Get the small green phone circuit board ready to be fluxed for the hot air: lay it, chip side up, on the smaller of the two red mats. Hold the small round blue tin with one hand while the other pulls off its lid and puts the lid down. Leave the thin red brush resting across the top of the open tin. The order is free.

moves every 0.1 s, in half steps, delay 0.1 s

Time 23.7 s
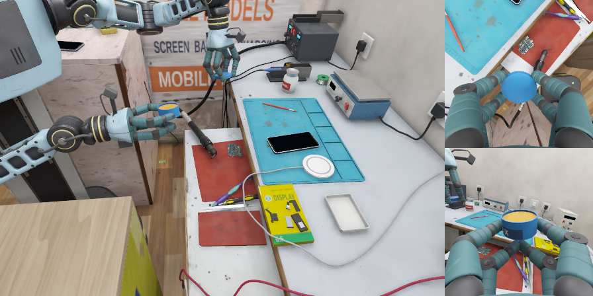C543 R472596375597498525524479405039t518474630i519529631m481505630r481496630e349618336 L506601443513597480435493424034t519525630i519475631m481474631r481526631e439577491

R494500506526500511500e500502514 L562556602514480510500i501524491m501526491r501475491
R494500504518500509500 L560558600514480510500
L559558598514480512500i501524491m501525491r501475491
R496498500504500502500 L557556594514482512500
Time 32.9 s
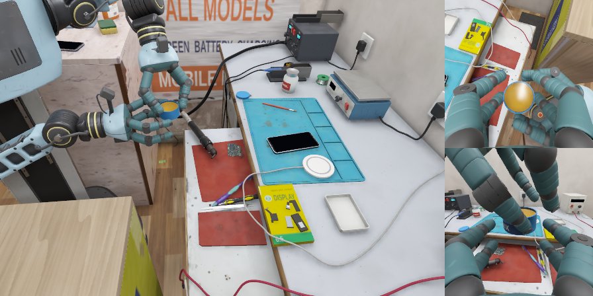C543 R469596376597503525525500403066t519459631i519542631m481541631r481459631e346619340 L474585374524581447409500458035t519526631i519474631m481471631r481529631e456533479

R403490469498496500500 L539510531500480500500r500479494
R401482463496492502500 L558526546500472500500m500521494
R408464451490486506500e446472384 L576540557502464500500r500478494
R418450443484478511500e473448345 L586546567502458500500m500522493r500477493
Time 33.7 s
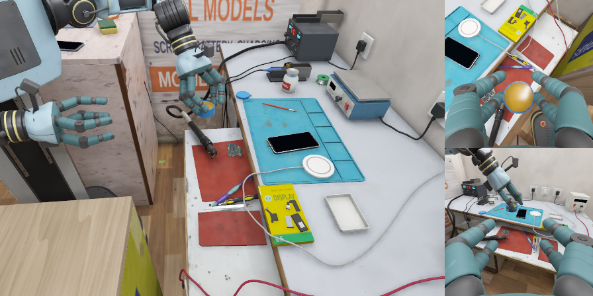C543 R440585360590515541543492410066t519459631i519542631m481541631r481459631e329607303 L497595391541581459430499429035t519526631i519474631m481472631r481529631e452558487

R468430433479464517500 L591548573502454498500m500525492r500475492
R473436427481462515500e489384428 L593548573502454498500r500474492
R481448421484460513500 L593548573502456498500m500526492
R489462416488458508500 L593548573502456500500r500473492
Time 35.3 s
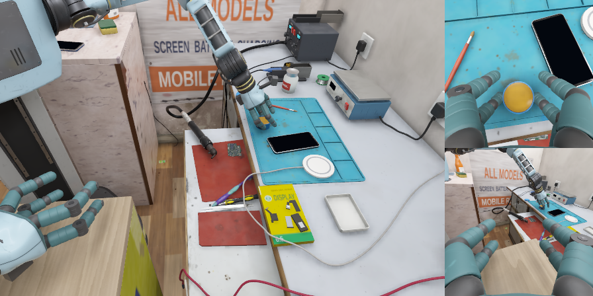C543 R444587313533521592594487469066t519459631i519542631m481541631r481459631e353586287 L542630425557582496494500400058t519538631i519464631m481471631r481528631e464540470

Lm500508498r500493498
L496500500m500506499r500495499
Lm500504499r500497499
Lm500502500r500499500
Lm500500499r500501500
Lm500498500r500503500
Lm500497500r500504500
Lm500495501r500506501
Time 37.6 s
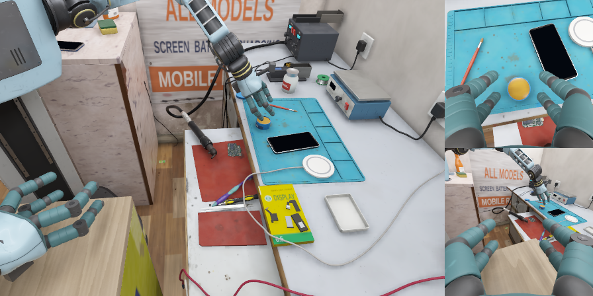C543 R444587313533521592594487469066t519459631i519542631m481541631r481459631e353586287 L537619426557582496493500400056t519536631i519464631m481464631r481536631e459540478

L413484485500514498500t500491499i500513498m500513498r500487498e424678561
L402492489500516498500t500498500i500503500m500503500r500497500
L402496497502514498500t500491499i500514498m500514498r500486498
L414498497502512498500t500503500i500496500m500496500r500504500
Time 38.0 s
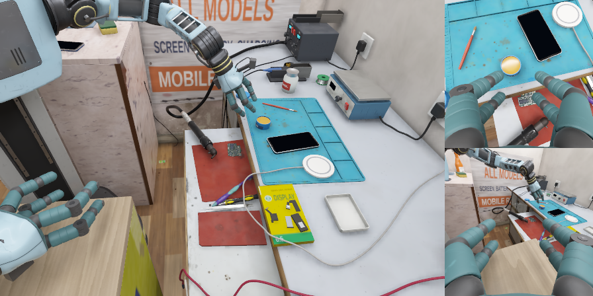C543 R444587313533521592594487469066t519459631i519542631m481541631r481459631e353586287 L522616423557582490484499401044t519530631i519471631m481471631r481529630e446567489

L432498496
L452500498500506500500r500507501
L474500501
hold
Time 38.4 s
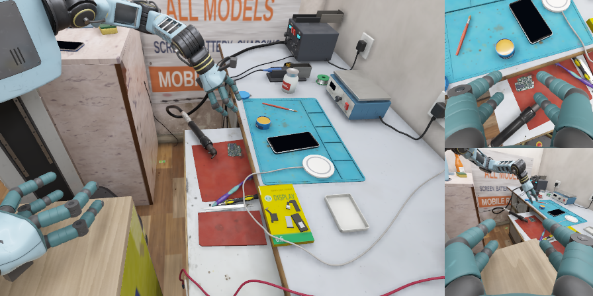C543 R444587313533521592594487469066t519459631i519542631m481541631r481459631e353586287 L511616422557581487479500402049t519533631i519468631m481468631r481532631e436576492

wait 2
Lt500495502i500501502m500501502r500499501
L496498500t500478504i500506505m500506505r500495504
Lt500459500i500515508m500515508r500487507
Lt500446489i500519507m500519507r500483507
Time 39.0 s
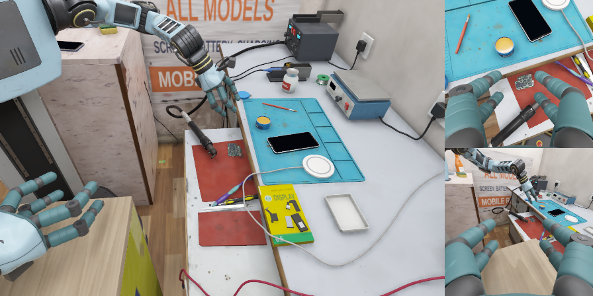C543 R444587313533521592594487469066t519459631i519542631m481541631r481459631e353586287 L510616423557581487478500402041t519526633i519468633m481468633r481532632e435577493

Lt500451481i500520503m500520503r500483505
Lt500471485i500510501m500510501r500488502
Lt500484491i500511500r500496500
Lt499490492i500517499m500502500r500497499
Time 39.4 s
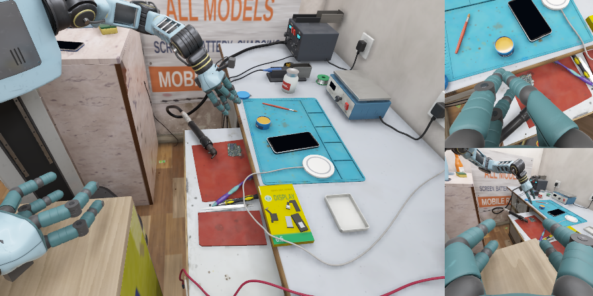C543 R444587313533521592594487469066t519459631i519542631m481541631r481459631e353586287 L510616423557581487478500402000t519481629i519471641m481488639r481515640e435577493

Lt495497496i500518494m500507494r500498494
Lt490507500i500517481m500504483r500498482
Lt487514501i500515470m500499471r500499471
Lt489514501i500510470m500493472r500502474
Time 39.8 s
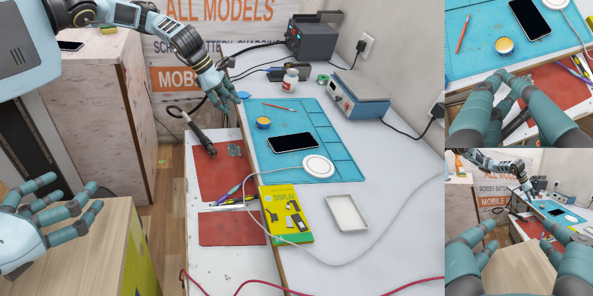C543 R444587313533521592594487469066t519459631i519542631m481541631r481459631e353586287 L510616423557581487478500402000t514485630i519476638m481494634r481510634e435577493

Lt495509501r500503483
Lt496506500i500502488r500503491
Lt497502500i500499495m500498496r500502495
Li500500497
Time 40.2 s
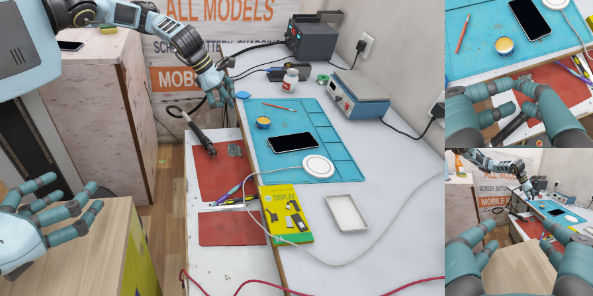C543 R444587313533521592594487469066t519459631i519542631m481541631r481459631e353586287 L510616423557581487478500402000t503498631i519486609m481488607r481512608e435577493

L498508498
L496522494500498500500t499500500
L494546488500494500500
L491566484500490498500t499500501i500501499
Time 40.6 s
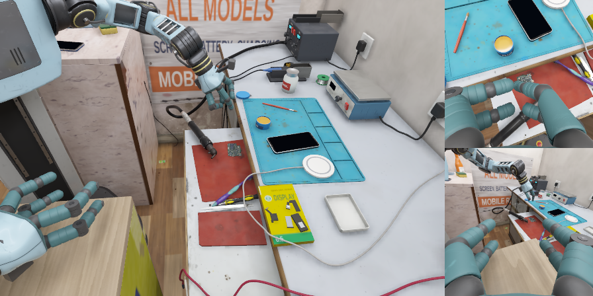C543 R444587313533521592594487469066t519459631i519542631m481541631r481459631e353586287 L510618422557581487479500402000t502499631i519487606m481487606r481513606e436577492

L489584480500488498500
L489594478500488500500
L493594478500490500500
L501590482500492500500
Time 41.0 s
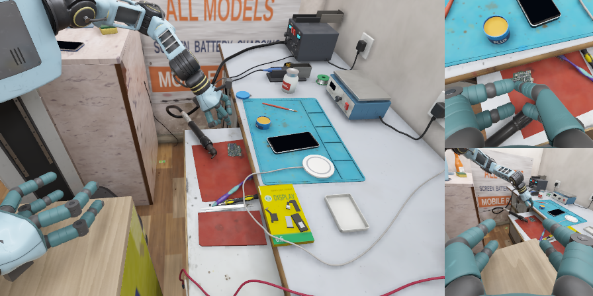C543 R444587313533521592594487469066t519459631i519542631m481541631r481459631e353586287 L509632419558581492486500401000t501499632i519487605m481487606r481513606e440577490

L512576486500494500500
L522562489
L526548493
L524540497
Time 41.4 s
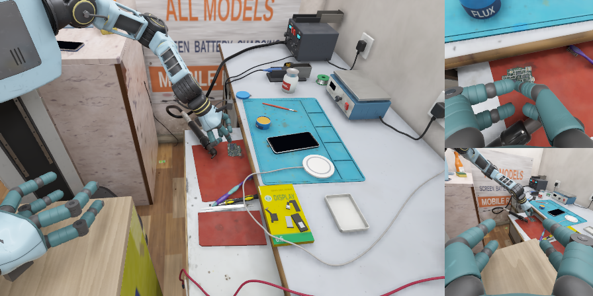C543 R444587313533521592594487469066t519459631i519542631m481541631r481459631e353586287 L511647416558581495490501400000t501499632i519487605m481487606r481513606e441586484

L518530499
L508524500
L504514500
hold
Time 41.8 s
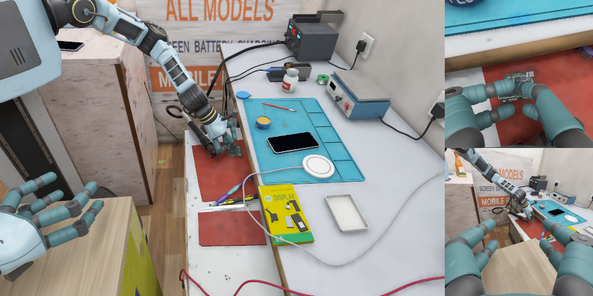C543 R444587313533521592594487469066t519459631i519542631m481541631r481459631e353586287 L515654415558581494490500401000t501499632i519487605m481487606r481513606e441590480

hold
R500500500 Lt500502501
hold
L498504502t500503501
L498504496
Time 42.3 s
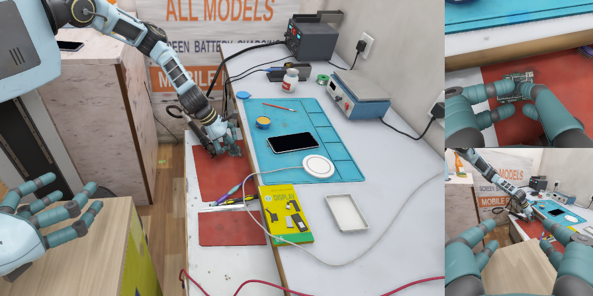C543 R444587313533521592594487469066t519459631i519542631m481541631r481459631e354586287 L515654415559581494490500401000t501498632i519487605m481487606r481513606e441591480

L498502486
L497502472500500502500t500504501
L497500458500500504500t500506502
L494500452t499506502
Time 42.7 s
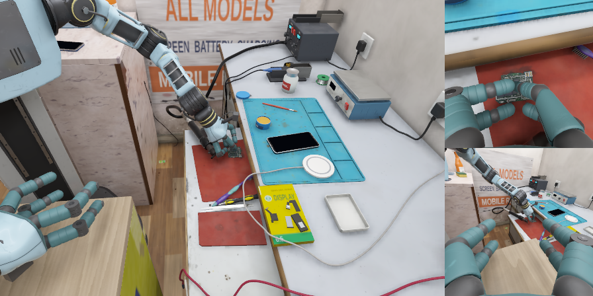C543 R444587313533521592594487469066t519459631i519542631m481541631r481459631e354586287 L515654412558581494490500401000t502497631i519487605m481487606r481513606e442592478

L494500450500500504500t499506502
L492500448
L492500448498500504500t499506502e517518459
L494500448498500504500e521510461
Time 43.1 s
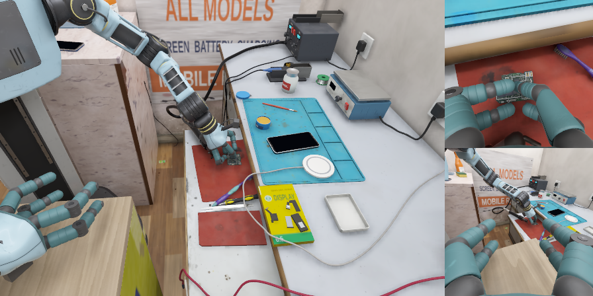C543 R444587313533521592594487469066t519459631i519542631m481541631r481459631e354586287 L514654403556582495490501400000t502497631i519487605m481487606r481513606e443597471

L494500448500500504500t499507502e521508459
L492500448500500504500t499507503e519510457
L490500448500500506500e515510457
L484500451t499508503e513512462
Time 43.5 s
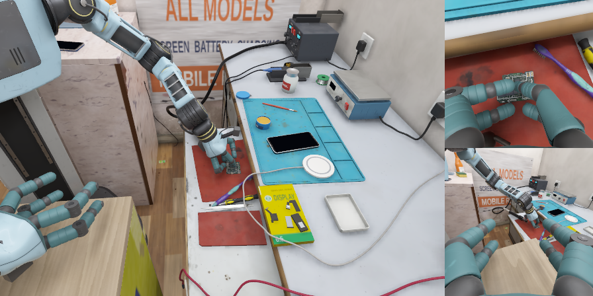C543 R444587313533521592594487469066t519459631i519542631m481541631r481459631e353586287 L513654394554584495490501400000t501498632i519487605m481487606r481513606e447598464

L478502453498500506500e513508466
L469502459500500508500e515500473
L463502463500500510500e517494479
L461502469500500510500t499507502e517490483
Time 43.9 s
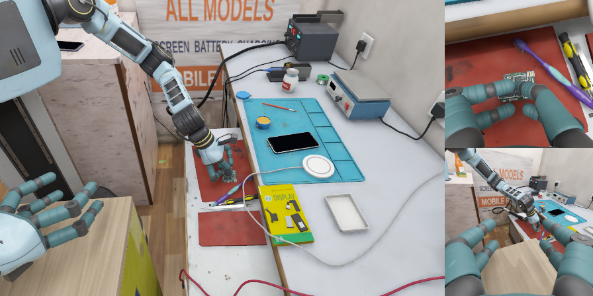C543 R444587313533521592594487469066t519459631i519542631m481541631r481459631e353586287 L510654386551586496490500400000t502500633i519487605m481487606r481513606e449600458

L461502473500500508500t499507501e514492488
L469494483500502506500e508494492
L482480491500504504500
L492470500498512502500
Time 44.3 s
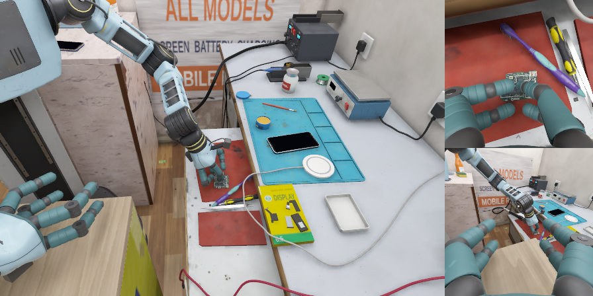C543 R444587313533521592594487469066t519459631i519542631m481541631r481459631e353586287 L504653382548588496490500401001t501505634i519487605m481487606r481513606e452598456

L496470506498522500500t500496499
L496478508498534500500t500494498
L498484510498540498500
L498488510496544498500t500497499
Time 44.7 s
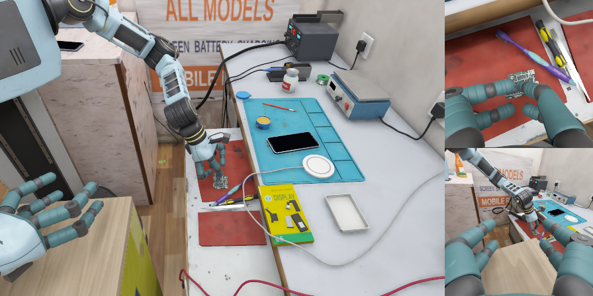C543 R444587313533521592594487469066t519459631i519542631m481541631r481459631e353586287 L503648382546588487475499403000t501502633i519487605m481487606r481513606e453595461

L498490510496544498500
L498490510498544498500
L498492510498544498500
L498492510498546498500
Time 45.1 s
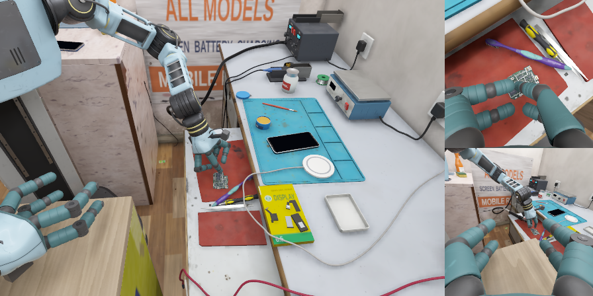C543 R444587313533521592594487469066t519459631i519542631m481541631r481459631e353586287 L503647384542587474449499414000t501500632i519487605m481487606r481513606e454588469

L498492510496546498500
L498490510496544498500e499472526
L498492510496544498500
L498492510496544498500
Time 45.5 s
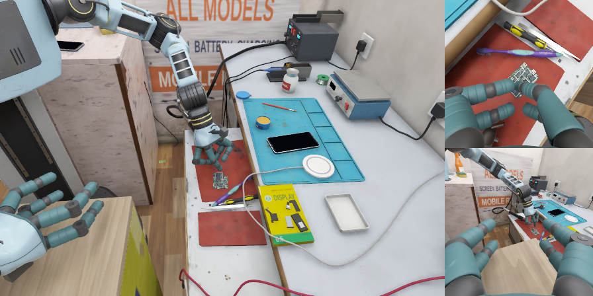C543 R444587313533521592594487469066t519459631i519542631m481541631r481459631e353586287 L503646385534586461427498432000t501500632i519487605m481487606r481513606e454581474

L500492510498544496500
L500490510498544496500
L500490508498544498500
L498490508496546498500
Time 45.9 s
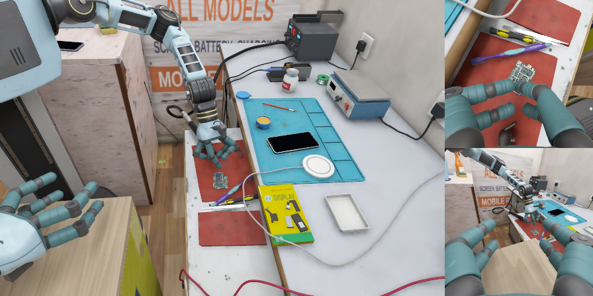C543 R444587313533521592594487469066t519459631i519542631m481541631r481459631e353586287 L503644387523585452411499455000t501500632i519487605m481487606r481513606e455576477

L498492508496546498500
L498492508498542498500
L498492508498540498500
L498494506498532498500
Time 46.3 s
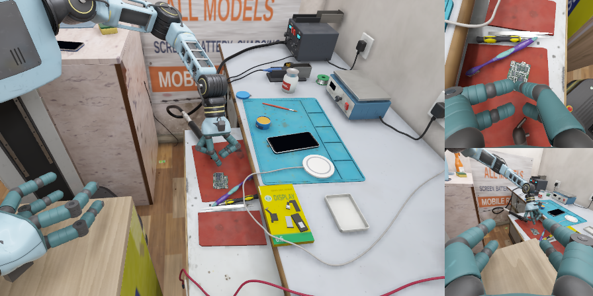C543 R444587313533521592594487469066t519459631i519542631m481541631r481459631e353586287 L503643388510583446402499481000t501500632i519487605m481487606r481513606e455574478

L498494504498524498500
L498496502500516498500
hold
L498498500500502500500
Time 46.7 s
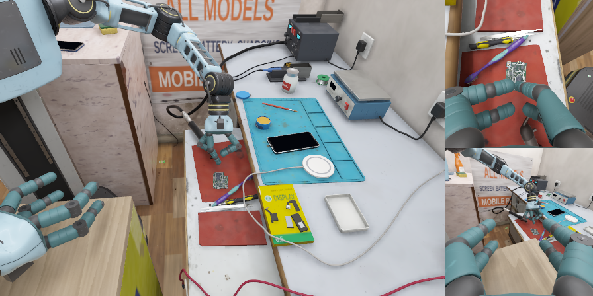C543 R444587313533521592594487469066t519459631i519542631m481541631r481459631e353586287 L502642388502583444400500496000t501500632i519487605m481487606r481513606e455575477

hold
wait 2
Lt501504502i500498504m500498504r500502504
Lt504521506i500486517m500486517r500514517
Lt510542505i500466525m500466525r500534525
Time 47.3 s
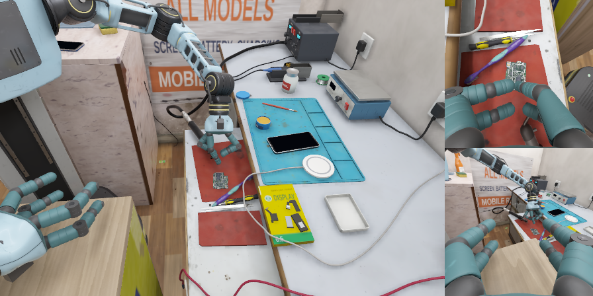C543 R444587313533521592594487469066t519459631i519542631m481541631r481459631e353586287 L502642388502583444400500496000t501501633i519487606m481487606r481513606e456575477

Lt514552499i500454521m500454520r500546520
Lt511540495i500461510m500461510r500539510
hold
Lt504513495i500489499m500489499r500511499
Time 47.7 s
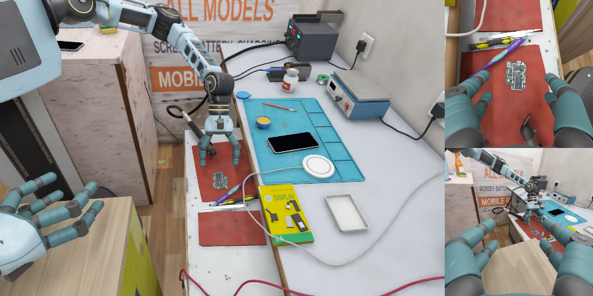C543 R444587313533521592594487469066t519459631i519542631m481541631r481459631e353586287 L502642388502583444400500496092t515553636i519445632m481445632r481555632e456575477

hold
Lt502504499i500499500m500500499r500500499
Lt501489500i500512500m500511500r500489500
Lt500488500i500512500m500512500r500488500
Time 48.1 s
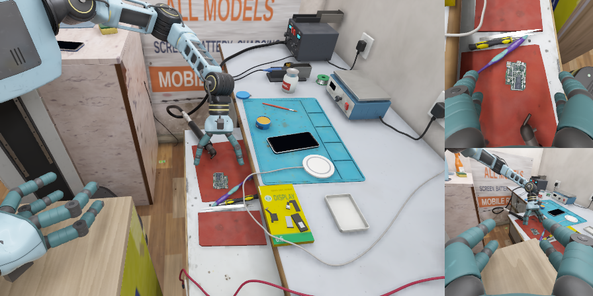C543 R444587313533521592594487469066t519459631i519542631m481541631r481459631e353586287 L502642388502583444400500496112t519565631i519434631m481435631r481565631e456575477

Lt500490499i500510499m500511500r500489500
Lt500490499i500510499m500511499r500489499
Lt500489497i500511499m500511498r500489498
Lt500488491i500512493m500511492r500489492
